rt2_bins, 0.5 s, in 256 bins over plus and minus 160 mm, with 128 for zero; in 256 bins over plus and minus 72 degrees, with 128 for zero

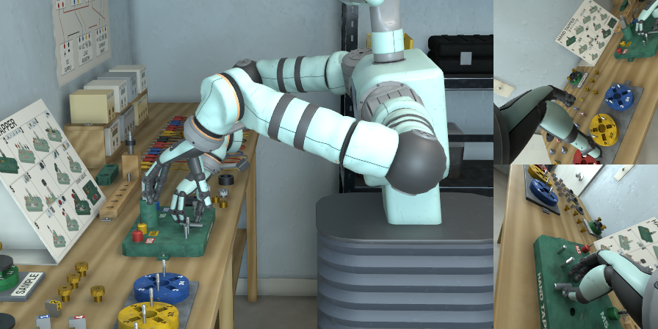R 454 16 43, 2 3 -100, 76 65 3, 19, tips 13 23 105, 20 55 106, 5 55 105. L 402 449 224, 0 0 -100, -94 34 0, 81, tips 13 10 103, 18 -89 104, 3 -90 105. Base. Camera 193 1699 617, 8 -96 -26, -100 -8 -1

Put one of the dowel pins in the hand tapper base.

0 128 128 141 128 128 128 195 128 128 128 128 128 128 128 128 128 128 128 128 128 128 128 0 128 128 128 128 128 128 128 128 128 128 128 128
